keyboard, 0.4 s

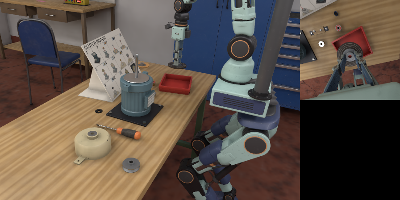R 166 447 1316, 0 100 -1, 41 1 91, 31. Base. Camera 606, 2 46 89, 100 -4 0

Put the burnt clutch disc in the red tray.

> d8 f47 w11 x31
